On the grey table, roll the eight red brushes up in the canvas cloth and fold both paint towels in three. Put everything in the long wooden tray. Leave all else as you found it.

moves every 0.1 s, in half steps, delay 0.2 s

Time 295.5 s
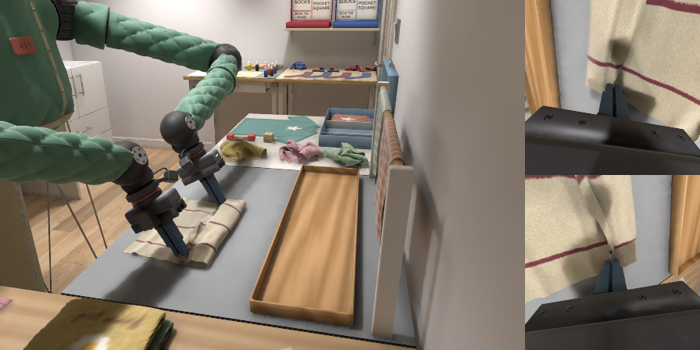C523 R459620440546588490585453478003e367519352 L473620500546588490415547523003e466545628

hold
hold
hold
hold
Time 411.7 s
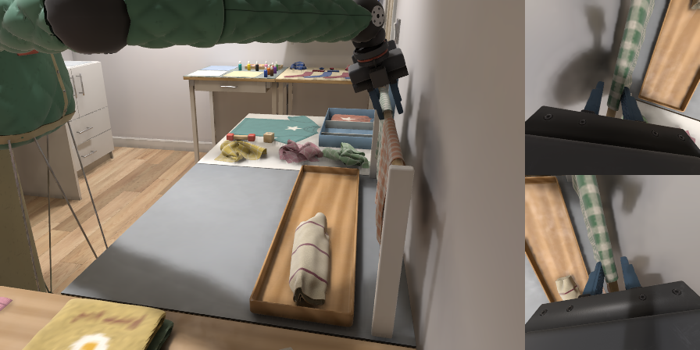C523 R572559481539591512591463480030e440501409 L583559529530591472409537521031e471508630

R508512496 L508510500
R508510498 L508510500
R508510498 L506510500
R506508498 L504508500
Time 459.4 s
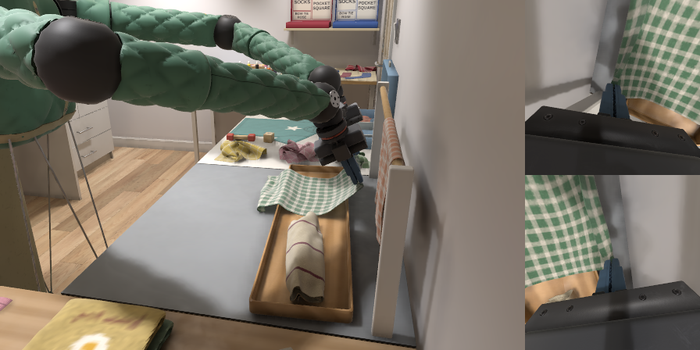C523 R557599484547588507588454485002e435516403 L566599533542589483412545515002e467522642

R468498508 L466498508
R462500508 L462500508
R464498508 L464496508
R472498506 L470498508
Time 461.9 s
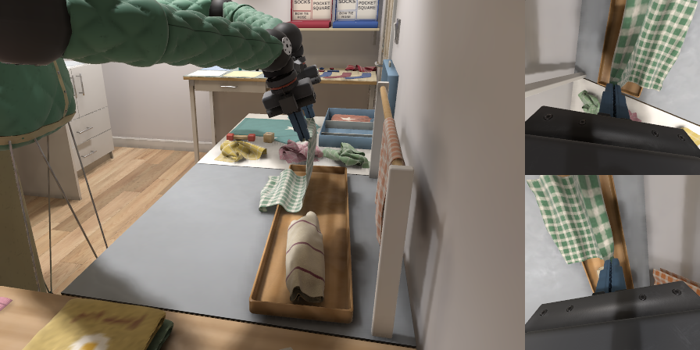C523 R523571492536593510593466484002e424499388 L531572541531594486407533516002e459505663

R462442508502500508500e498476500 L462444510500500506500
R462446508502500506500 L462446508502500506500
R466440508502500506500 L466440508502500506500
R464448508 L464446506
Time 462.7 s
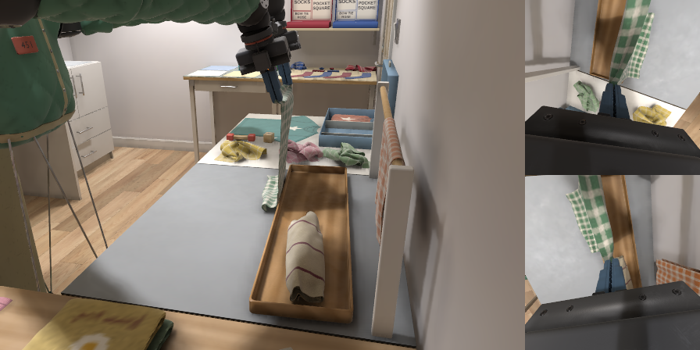C523 R508550495529595511595473483002e419489385 L516550544524596487405526517002e455494669

R464454508e496478500 L464454508
R466462508e500484504 L464464506
R468472508e500490502 L466472508
R468488508 L470486508
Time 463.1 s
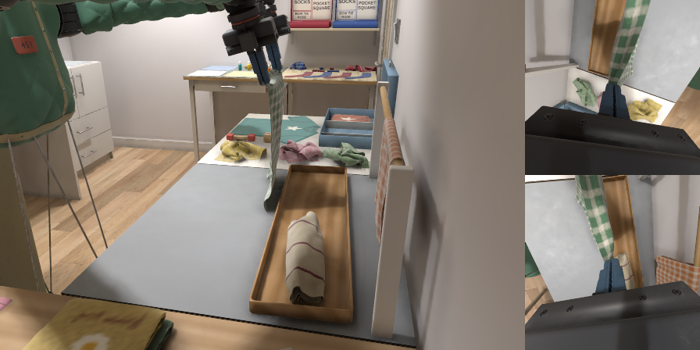C523 R501540497529595511595473483002e417483384 L509540546524596487405526517002e453490672

R470494506 L470494508
R470498506 L470500506
R472498506 L472500506
R478500506 L478498504
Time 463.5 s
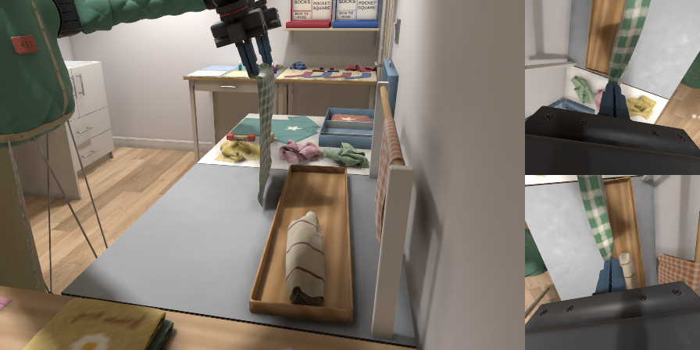C523 R495538498529595511595473483002e415483383 L503538547524596487405526517002e451490675

R484500504 L484498502
R490498502 L490498500
hold
hold
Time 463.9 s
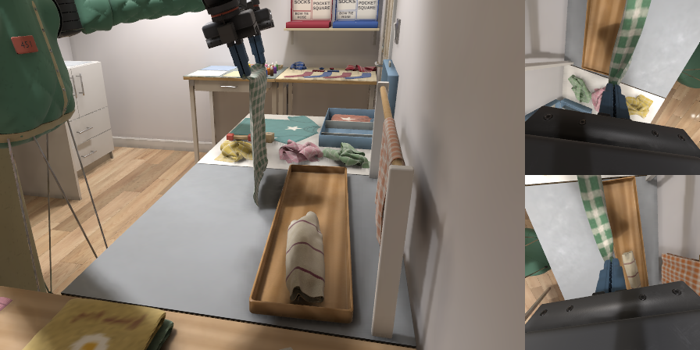C523 R491539499529595511595473483002e415483382 L499539548524596487405526517002e451490676

R498498500
R500500500 L500500500
R502504498 L502504500
R504512498 L504512500
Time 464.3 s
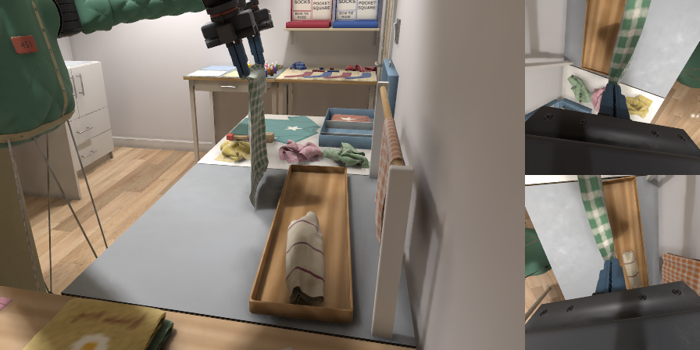C523 R491539499529595511595473483002e415483382 L499539548524596487405526517002e451490676

R508516498 L508516498e508508490
R510520498 L510518498
R510518496 L510516498
R506510498 L504512498
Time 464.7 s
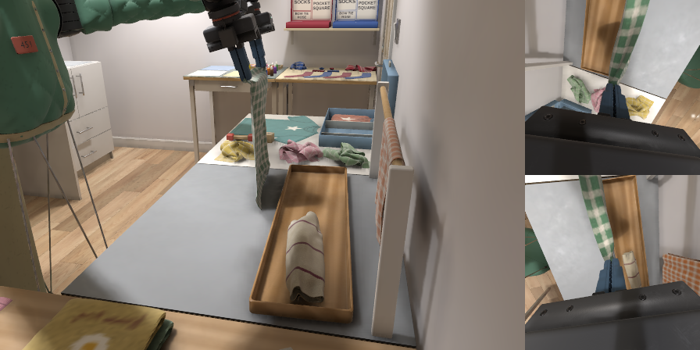C523 R493542499529595511595473483002e416485382 L501542547524596487405526517002e451491675

hold
hold
hold
hold
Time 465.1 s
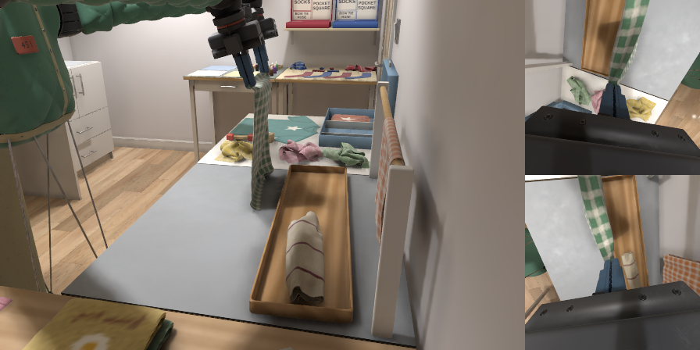C523 R494544499529595511595473483002e416486382 L503544547524596487405525517002e452492675

hold
R498498500
R498500500 L500498500
R504506498 L506506498
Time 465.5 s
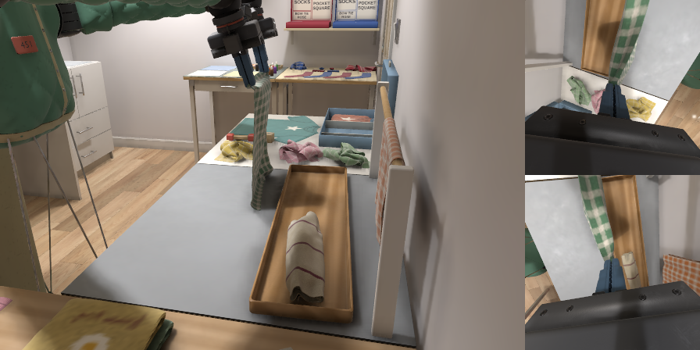C523 R494544499529595511595473483002e416486382 L502544547524596487405526517002e452492675

R512514498 L514514496
R520522496 L520522496
R526524494 L524524494
R528524494e516516512 L526524494
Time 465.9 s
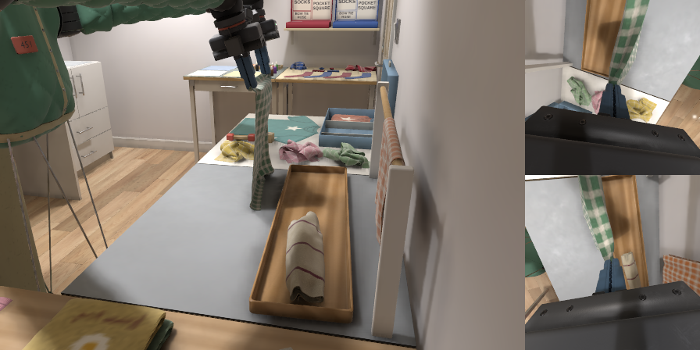C523 R496546498529595511595473483002e417488383 L505546547524596487405526517002e453493674

R528524494e516516512 L528522494
R528522494e516516512 L526520494
R526520494 L528520494
R528516494 L528518494
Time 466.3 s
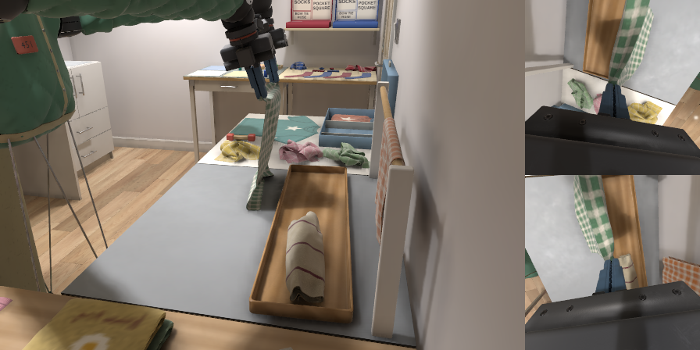C523 R502552497528595511595474483002e419490384 L511552545523596487405525517002e455496671

R528516492 L530518494
R528516492 L528516494
R526518494 L526516494
R522520496 L522520494
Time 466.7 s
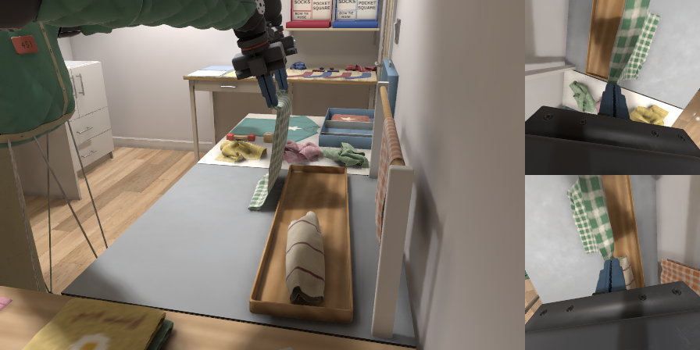C523 R509556495528595511595474483002e421492386 L517556544523596487405525517002e456498668

R518522496 L518524496
R516526496 L514528496
R514530496 L514528498
R512532498 L514530498e512518478
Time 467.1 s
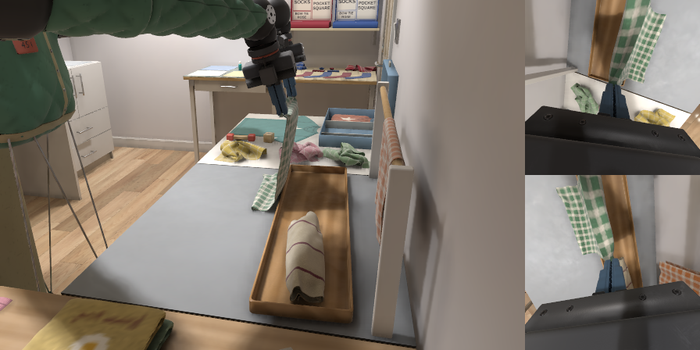C523 R514561494529595511595474483002e422495387 L522561543523596487405525517002e458501665

R512532498 L512532498e510518482
R512530496 L512530496
R514530496 L514532498
R516528496 L516528496
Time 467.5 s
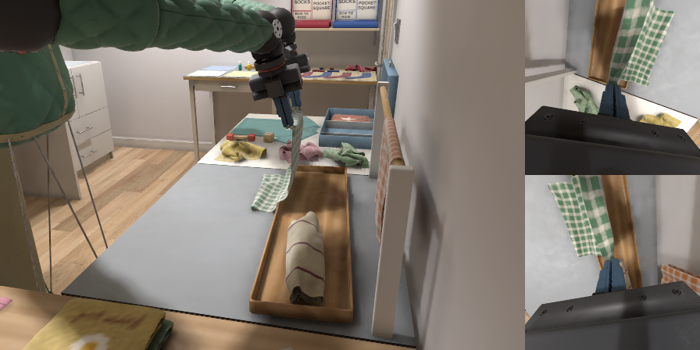C523 R517568494529595511595474483002e424499388 L525568542523596487405525517002e459504664

R520528496e516518516 L520528496
R522528496 L522526494
R524526496 L524528496
R524528494 L524526494
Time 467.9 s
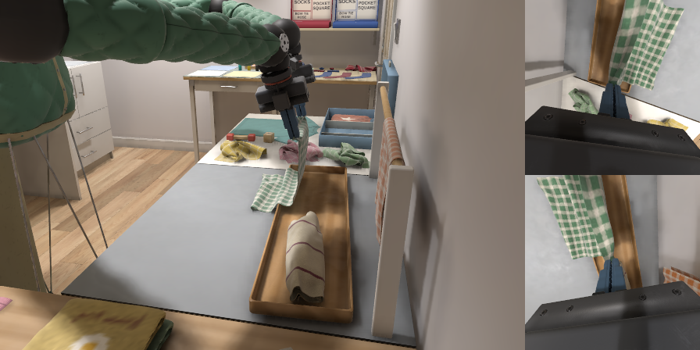C523 R521575492529595511595473483002e425501390 L530575541523596487405525517002e460507661

R526524494 L526524494
R526524494 L526524494
R526526494 L526526496
R526526494 L526526494
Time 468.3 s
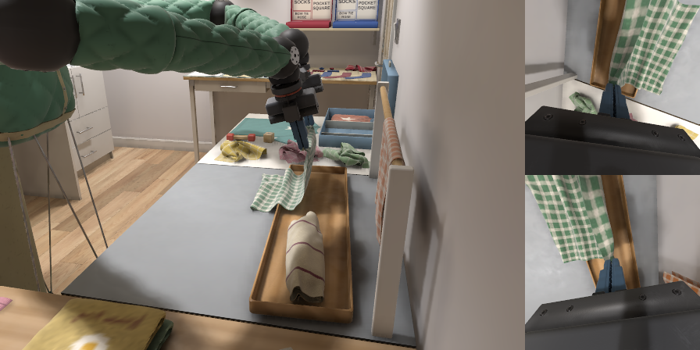C523 R527581491528595511595474483002e428505392 L535581540523596487405525517002e462510657

R526526494 L526526494500500498500
R526528494500500498500 L526528494
R528530494500500496500 L528530496500500496500
R530532494498500494500 L530532494500500494500
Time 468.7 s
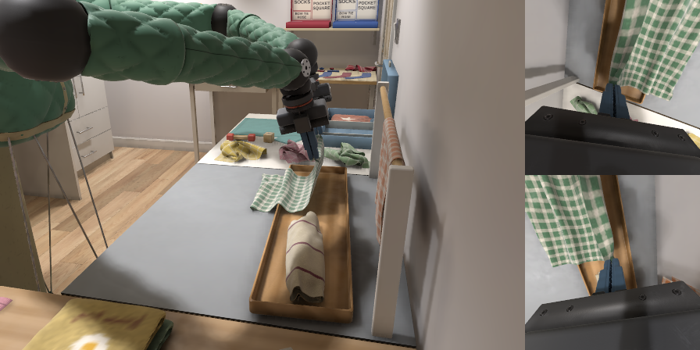C523 R533587490528595511595474483002e430508395 L541587538524596487405526517002e464514653

R530534492498500492500 L532534492498500492500
R530536494498500490500e518528526 L530534492498500490500
R530532492498500490500e518526526 L528534496498500490500
R528528494498500490500e518526526 L526528494498500490500
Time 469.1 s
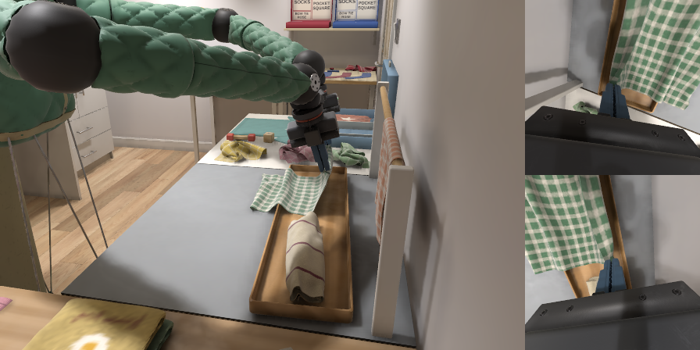C523 R539595488532594510594470483002e432513398 L548595537527595487406529517002e465518649

R522524494498500490500e516524522 L522524496498500490500
R514518498498500492500e514522522 L516518496498500492500e508522476
R510510500 L510512498
R504500500
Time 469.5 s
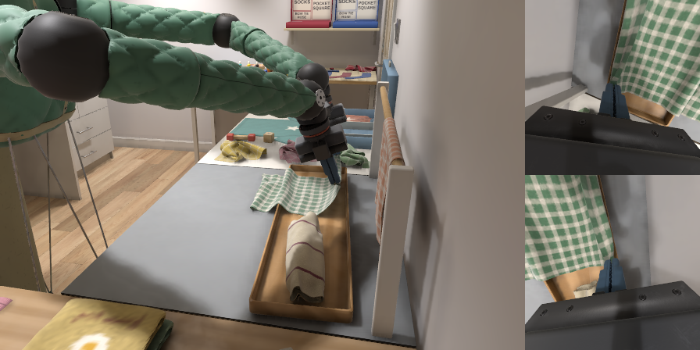C523 R545601487539592509592463484002e433515399 L553601536534593486408536516002e465522647

L500500500500500498500
R498496500500500498500 L498496502
hold
hold
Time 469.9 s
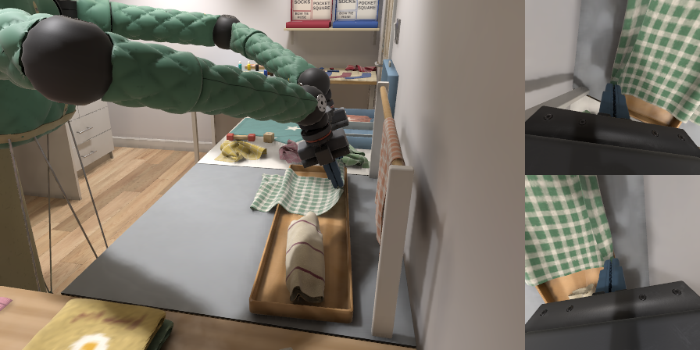C523 R546602487540591509591462484002e433516400 L555603535535593485409537516002e466522647

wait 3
R500498500 L500498500
R504496500498500498500 L504498500500500498500
R508496498 L510496498498500496500
R512496498498500496500 L512496498498500496500
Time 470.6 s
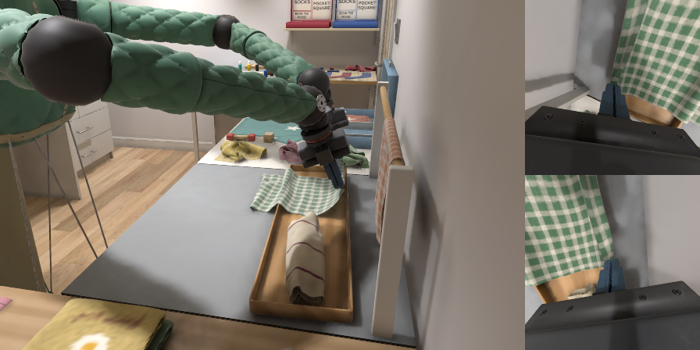C523 R547602487540591509591461484002e433516400 L555603535535592485409538516002e466522646

R512498498500500496500 L512496498498500496500
R512498498500500494500 L512496496500500496500
R510496496 L510496498500500494500
R506496498498500496500 L506496498
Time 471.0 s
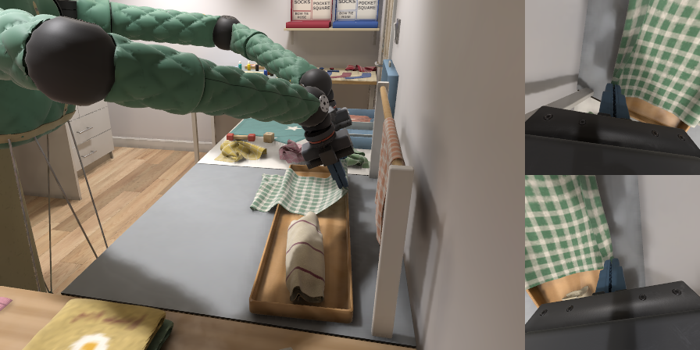C523 R550603486543590509590459484002e434516401 L558603535538591484410540516002e466522645

R498494500498500496500 L498496502498500496500
R490494502 L490496502
R482494504 L482496506
R476496506500500498500 L478494506500498498500
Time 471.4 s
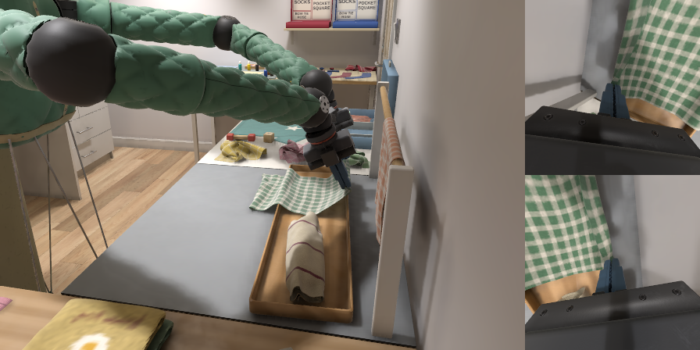C523 R550602486545589508589456485002e434516400 L559602535540590483411543516002e466522646

R478496506 L478494506
R484496504 L484496502500500498500
L490498500
hold
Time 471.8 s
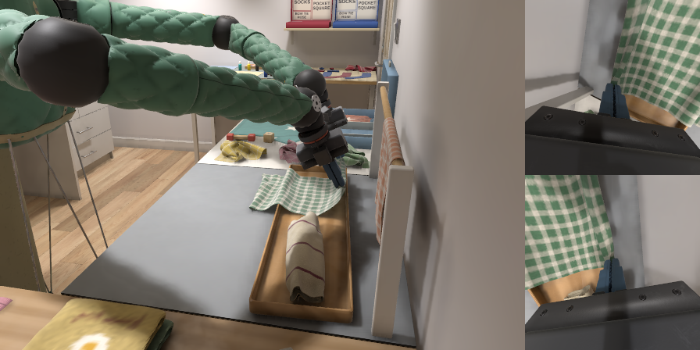C523 R546602487546589508588456485002e432516399 L555602535541590484411544515002e465522649

hold
L498496502
hold
hold
hold
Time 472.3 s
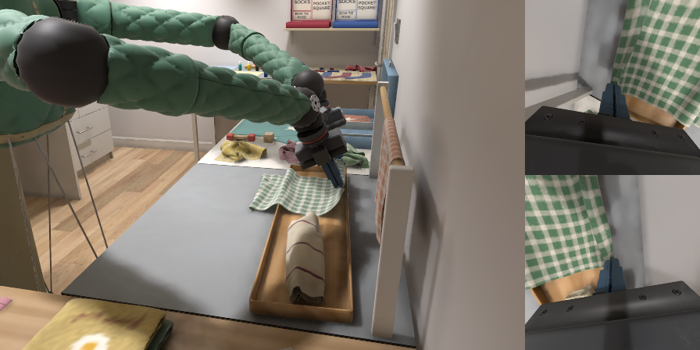C523 R546602487546589508588456485002e432516399 L555602536541590484411544515002e465522649

hold
R500496500 L502498500
R506496500 L506498498
R512498498500500498500 L512498496
R518498496 L518498496
R520498496 L520498496500500498500
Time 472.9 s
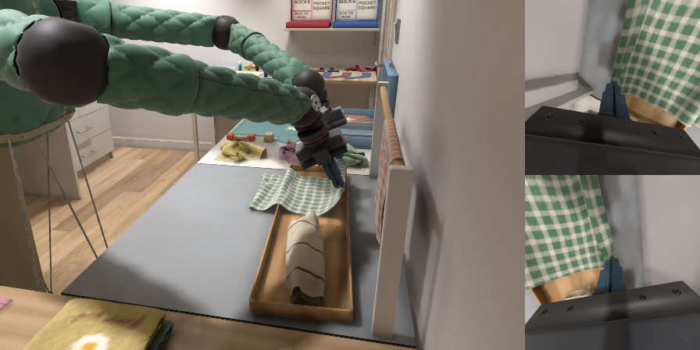C523 R547602487546589508588456485002e433516399 L556602535541590484411544515002e465522648

R522496496498500498500 L522496496
R522498496 L522496496
R520498494 L522496496500500498500
R516498496500502498500 L516498496
